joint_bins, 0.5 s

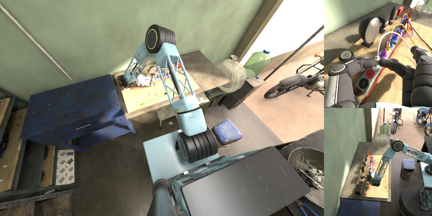R joints 2 60 31 99 78 -80 55, 818 36 75, 47 -74 -49, -83 -55 4, 6, tips 0 -19 157, 30 92 177, 0 11 160, -30 92 177. Torso joints 555. Camera 4 181 850, 48 -17 -86, -33 -94 0

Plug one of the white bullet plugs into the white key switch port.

127 131 127 126 127 128 130 1 128 128 128 128 129 127 128 128 128 128 130 127 128
